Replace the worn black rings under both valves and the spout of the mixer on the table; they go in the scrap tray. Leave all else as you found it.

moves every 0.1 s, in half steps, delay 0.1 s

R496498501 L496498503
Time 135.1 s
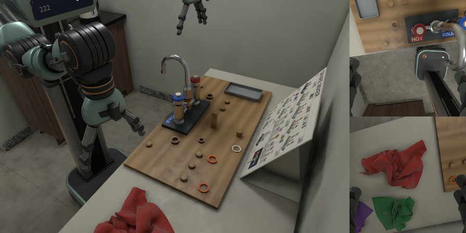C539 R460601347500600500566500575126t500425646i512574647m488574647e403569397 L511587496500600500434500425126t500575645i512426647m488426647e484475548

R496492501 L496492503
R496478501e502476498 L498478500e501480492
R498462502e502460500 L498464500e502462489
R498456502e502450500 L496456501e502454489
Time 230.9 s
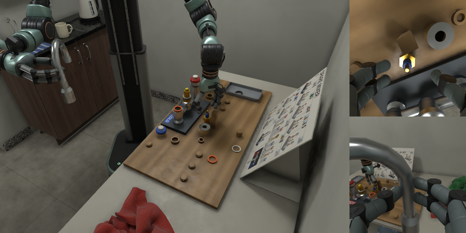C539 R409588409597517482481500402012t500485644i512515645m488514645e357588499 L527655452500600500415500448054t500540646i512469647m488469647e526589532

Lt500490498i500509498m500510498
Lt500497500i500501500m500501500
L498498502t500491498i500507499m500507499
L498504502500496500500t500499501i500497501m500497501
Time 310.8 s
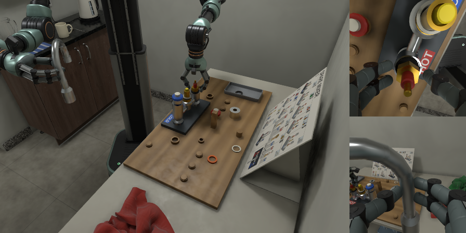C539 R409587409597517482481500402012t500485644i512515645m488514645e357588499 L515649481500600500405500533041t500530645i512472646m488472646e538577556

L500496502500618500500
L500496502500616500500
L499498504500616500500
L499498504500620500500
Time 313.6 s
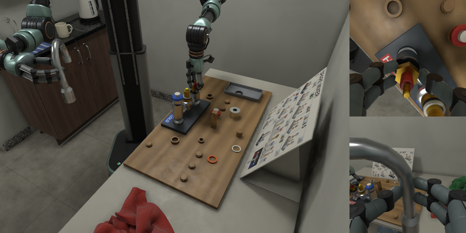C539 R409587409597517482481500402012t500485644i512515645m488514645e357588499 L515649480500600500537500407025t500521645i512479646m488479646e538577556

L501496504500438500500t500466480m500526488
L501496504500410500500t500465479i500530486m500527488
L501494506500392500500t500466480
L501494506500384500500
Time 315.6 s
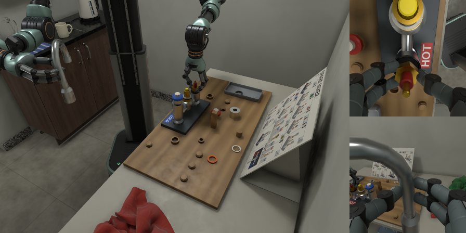C539 R409588409597517482481500402012t500485644i512515645m488514645e357588499 L515649481500600500411500545020t500519644i512481646m488483645e538577556

L500490500500382500500
L500490502498392498500
L500490502498408498500
L500496502500444500500
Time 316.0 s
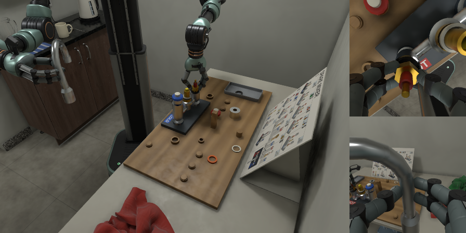C539 R409587409597517482481500402012t500485644i512515645m488514645e357588499 L515648480501600500410500457020t500519644i512481646m488483645e539577556

hold
hold
hold
hold
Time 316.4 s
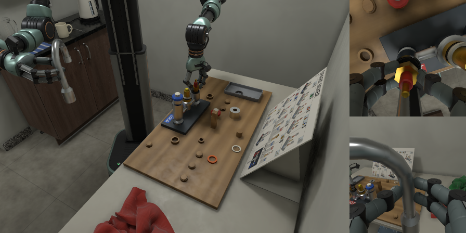C539 R409588409597517482481500402012t500485644i512515645m488514645e357588499 L515648480500600500418500442020t500519644i512481646m488483645e539577555

hold
L499496504
L497496505
hold
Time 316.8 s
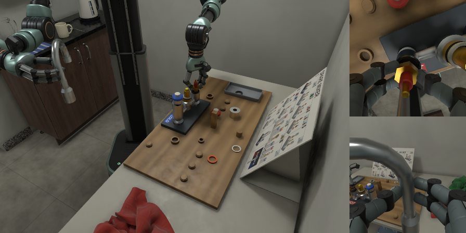C539 R409587409597517482481500402012t500485644i512515645m488514645e357588499 L515648480500600500418500443020t500519644i512481646m488483645e539577556

hold
hold
L500480500
L507464495
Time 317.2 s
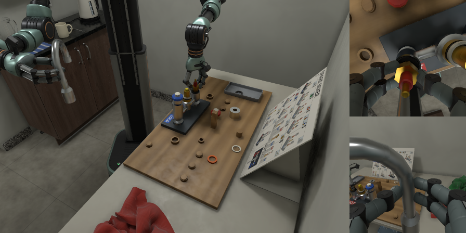C539 R409588409597517482481500402012t500485644i512515645m488514645e357588499 L515648481500600500418500443020t500519644i512481646m488483645e539577556

L528466475500502500500
L551480453500506500500
L565498438500508500500
L569512431500508500500
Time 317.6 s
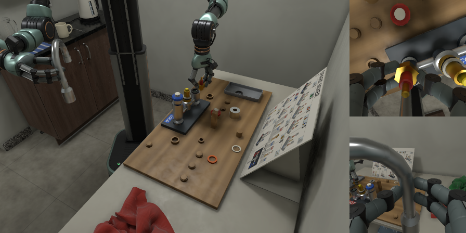C539 R409588409597517482481500402012t500485644i512515645m488514645e357588499 L525643471500600500416500446020t500519644i512481646m488483645e545572547

L569518429498508500500
L568516434498508500500
L570516433500508498500
L570520433500508498500
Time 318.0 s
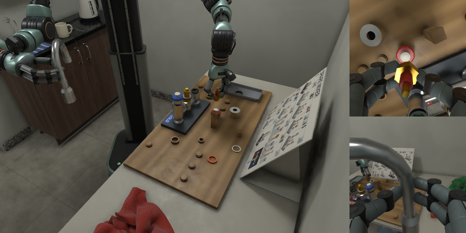C539 R409588409597517482481500402012t500485644i512515645m488514645e357588499 L538647458499600500413499450020t500519644i512481646m488483645e541576539

L561538441498508498500
L552556448498508498500i500531485
L535570466
L521574480
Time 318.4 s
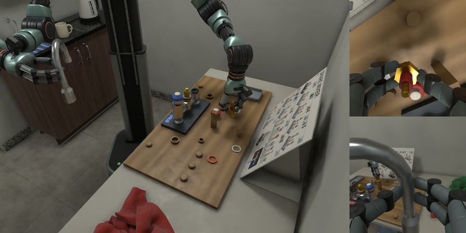C539 R409588409597517482481500402012t500485644i512515645m488514645e357588499 L551657445499600500411499455020t500519644i512481646m488483645e533582523

L507562495500502498500
L500542500
L498518502
hold
